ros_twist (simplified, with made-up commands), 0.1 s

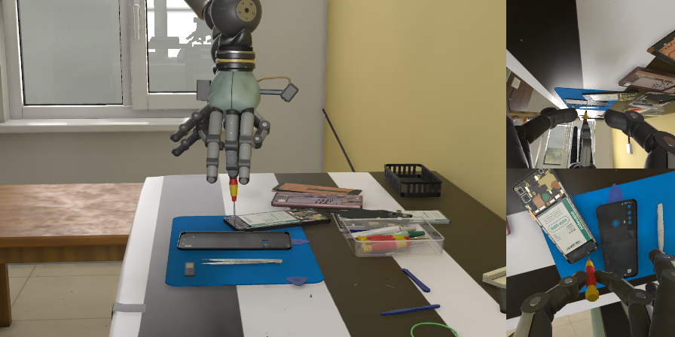R 342 51 800, -2 -9 -100, -14 -99 9, 5, tips 0 -13 144, 23 78 145, 0 11 146, -23 78 145. L 347 263 786, 0 -71 -70, 100 0 0, 29, tips 0 25 129, 23 -102 129, 0 -22 131, -23 -103 129. Base. Camera 307 -1061 1051, 6 97 -22, 100 -6 0

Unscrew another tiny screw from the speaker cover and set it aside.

right_twist: {linear: {x: 0.000, y: -0.008, z: -0.001}, angular: {x: -0.03, y: 0.01, z: 2.17}}
right_gripper: {position: 0.000}
right_thumb: {thumb_x: 0.000, thumb_y: 0.000, thumb_z: 0.000}
right_index: {index_x: 0.000, index_y: 0.000, index_z: 0.000}
right_middle: {middle_x: 0.000, middle_y: 0.000, middle_z: 0.000}
right_ring: {ring_x: 0.000, ring_y: 0.000, ring_z: 0.000}
left_twist: {linear: {x: 0.000, y: 0.000, z: 0.000}, angular: {x: 0.00, y: 0.00, z: 0.00}}
left_gripper: {position: 0.029}
left_thumb: {thumb_x: 0.000, thumb_y: 0.000, thumb_z: 0.000}
left_index: {index_x: 0.000, index_y: 0.000, index_z: 0.000}
left_middle: {middle_x: 0.000, middle_y: 0.000, middle_z: 0.000}
left_ring: {ring_x: 0.000, ring_y: 0.000, ring_z: 0.000}
cmd_vel: {linear: {x: 0.000, y: 0.000}, angular: {z: 0.00}}
